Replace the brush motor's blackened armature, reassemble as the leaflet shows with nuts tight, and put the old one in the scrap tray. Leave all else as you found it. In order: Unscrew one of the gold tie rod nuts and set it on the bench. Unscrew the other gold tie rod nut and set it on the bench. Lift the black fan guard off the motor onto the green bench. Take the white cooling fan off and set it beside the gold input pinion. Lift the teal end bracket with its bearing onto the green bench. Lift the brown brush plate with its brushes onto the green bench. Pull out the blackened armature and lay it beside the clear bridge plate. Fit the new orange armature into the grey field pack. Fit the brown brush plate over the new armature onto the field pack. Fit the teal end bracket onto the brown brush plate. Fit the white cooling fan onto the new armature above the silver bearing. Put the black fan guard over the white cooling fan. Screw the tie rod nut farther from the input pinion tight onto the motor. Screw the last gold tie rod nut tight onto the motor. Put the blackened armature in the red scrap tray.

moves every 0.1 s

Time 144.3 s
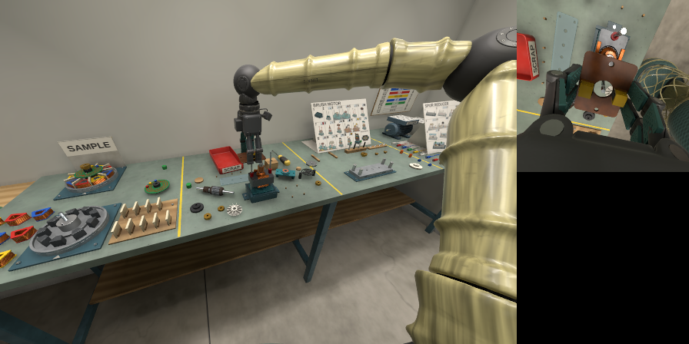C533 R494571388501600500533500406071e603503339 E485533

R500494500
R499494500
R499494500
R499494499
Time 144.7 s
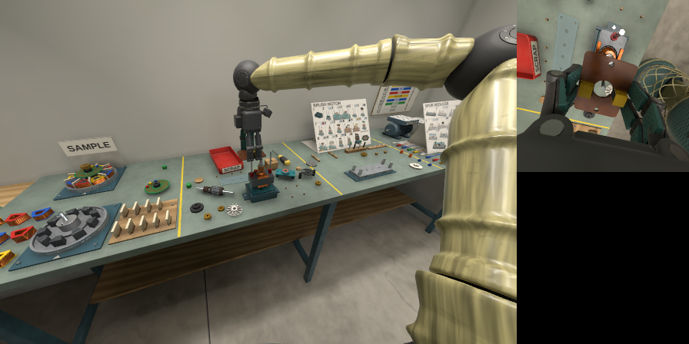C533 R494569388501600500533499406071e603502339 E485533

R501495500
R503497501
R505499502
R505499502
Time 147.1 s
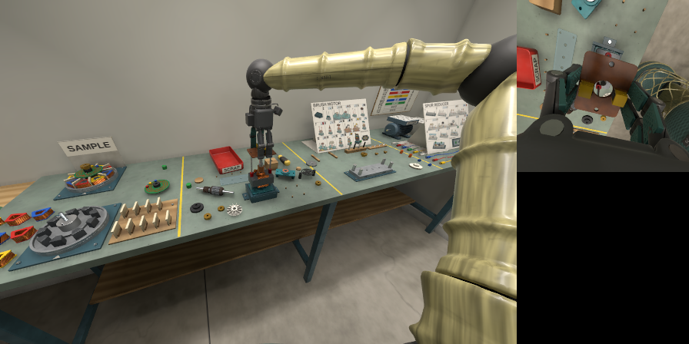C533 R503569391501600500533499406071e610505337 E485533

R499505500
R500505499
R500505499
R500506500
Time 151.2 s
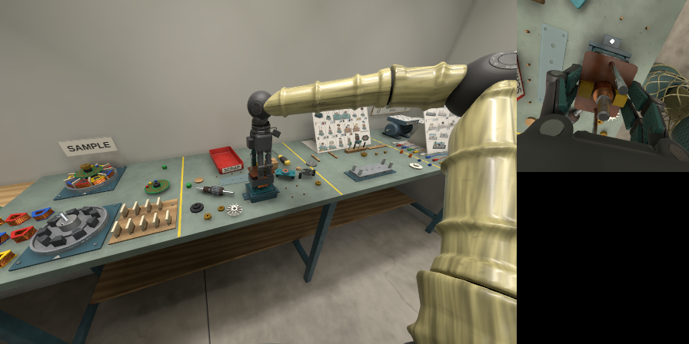C533 R503588391501600500533499406071e610511342 E485533

hold
hold
hold
R500500499
hold
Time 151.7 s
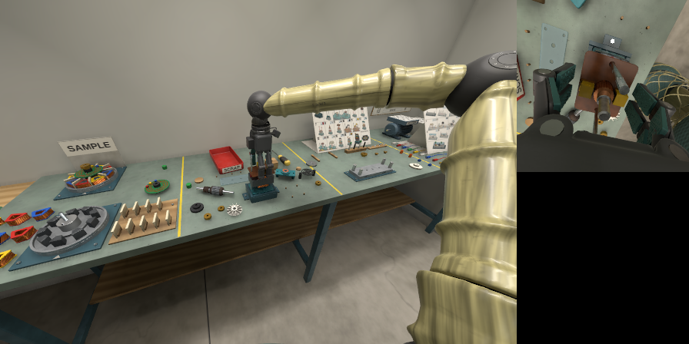C533 R503589391501600500533499406088e610511342 E485533

R500499500
R500490500
R500479500
R499466499
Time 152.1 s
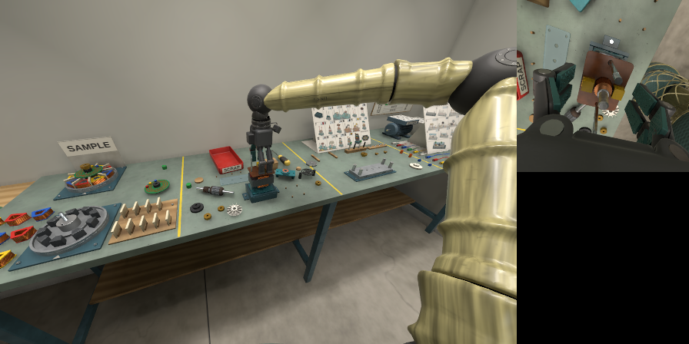C533 R503582391501600500533499406088e610510340 E485533

R499455499500501500500
R502450502500503500500
R506450505500506500500
R513462513500508500500
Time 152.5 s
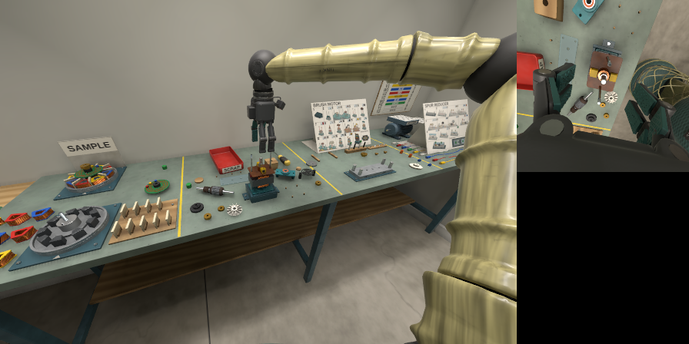C533 R505561393500600500527500404088e610503336 E485533

R521476521500508499500
R529495529500509499500
R533511534500510500500
R533524533500510500500
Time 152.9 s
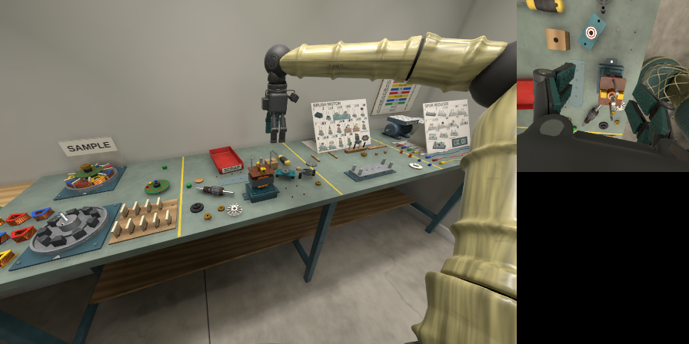C533 R516560404501600499515499401088e613505335 E485533

R530532530500510500500
R525539526501510499500
R521543522501510499500
R517547518501511500500
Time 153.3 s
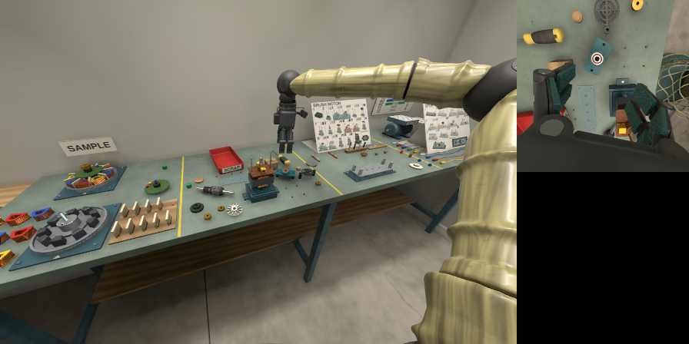C533 R527576416501600499499499400088e618513338 E485533

R514550515501511500500
R509551510500510500500
R506549505500509499500
R503532502501506499500
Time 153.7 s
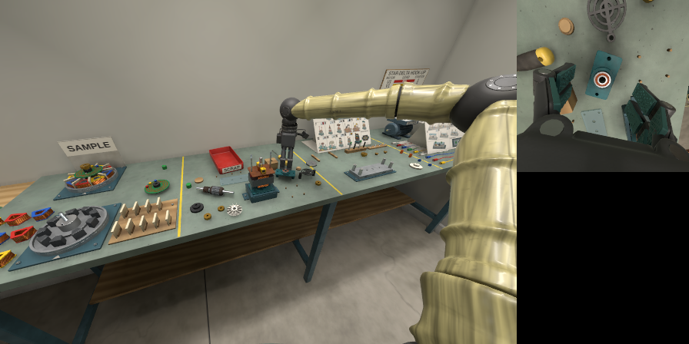C533 R533600421502600499482499402088e619520341 E485533

R500510500
hold
hold
R499509500500501500477
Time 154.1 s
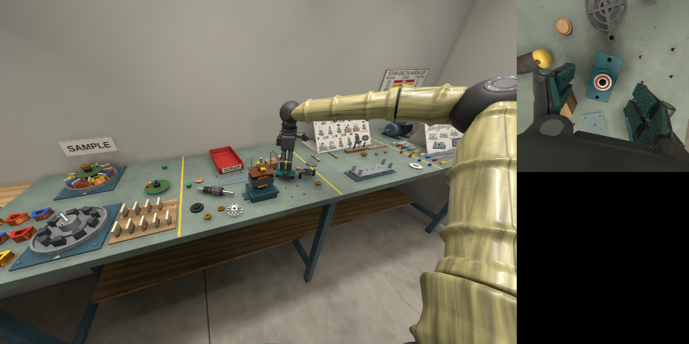C533 R532601421501600500481500402088e619521342 E485533

R499518499
R499521499
R500518500
R500511500
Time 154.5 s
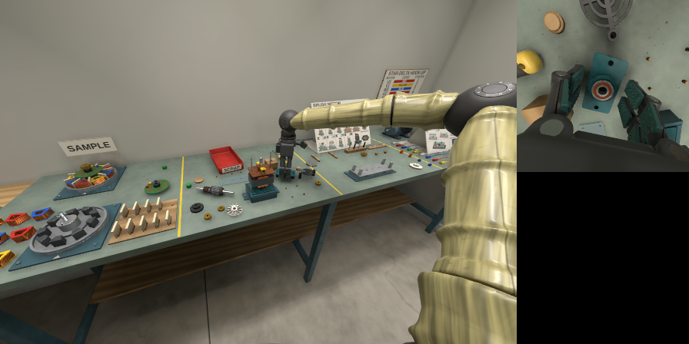C533 R532610421502600500481500402065e619523344 E485533

hold
hold
hold
hold
R500500500500500500475
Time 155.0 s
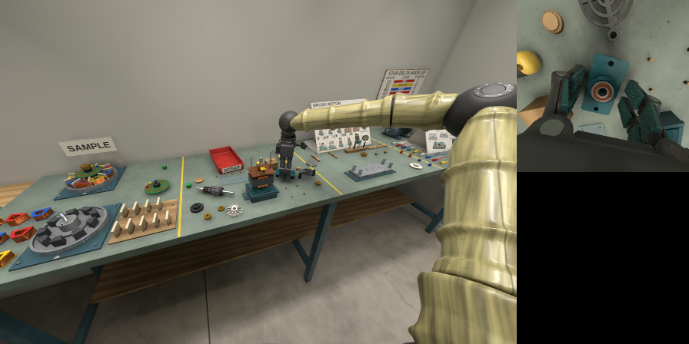C533 R532610421502600500481500402065e619524344 E485533

hold
R499499499
hold
R499498500
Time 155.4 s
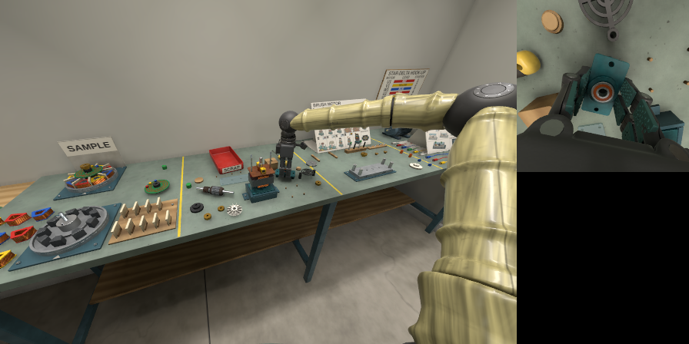C533 R532610421502600500481500402047e619524344 E485533

R500489500
R499478499500498500500
R498465497500495500500
R496454496500491500500
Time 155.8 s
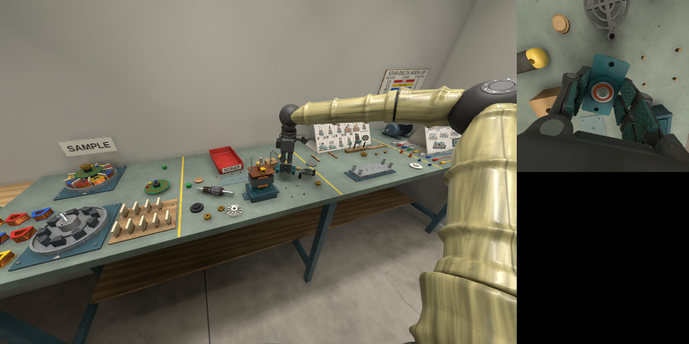C533 R532602420501600500484500401047e620521342 E485533

R492448493500489500500
R489447489500489500500
R485448485500489500500
R481452481499489500500
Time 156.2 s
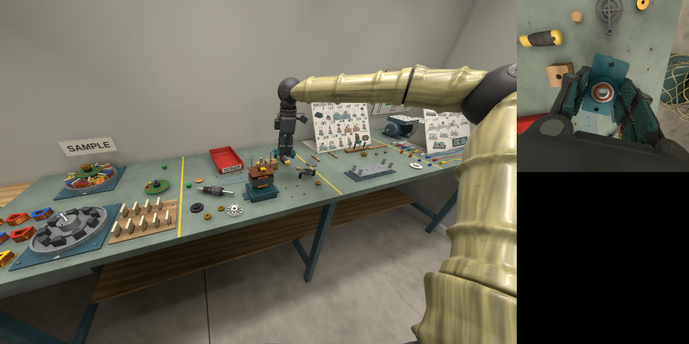C533 R528581417501600500499500400047e619514338 E485533

R477456477499489500500
R473460473500489499500
R469466469500489500500
R467472467500489500500
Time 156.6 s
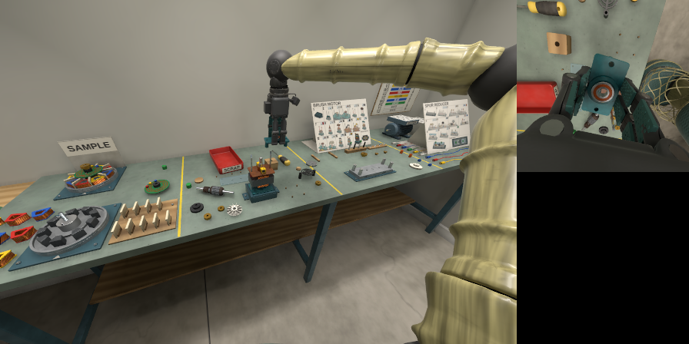C533 R516561405501600501518500402047e614506335 E485533

R467483467499490500500
R469493470499491500500
R478504479499493500500
R489511490500496501500
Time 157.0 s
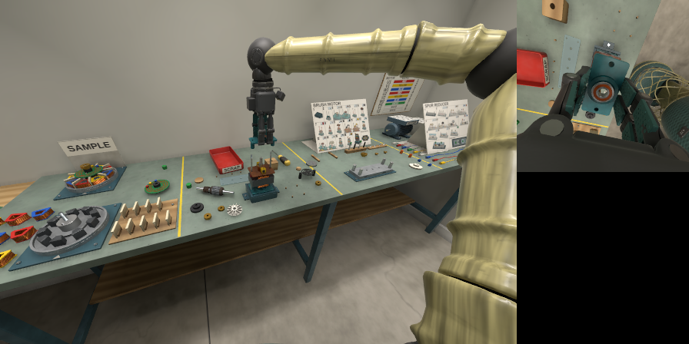C533 R504557392502600500532500405047e609501335 E485533

R497509497
hold
hold
hold
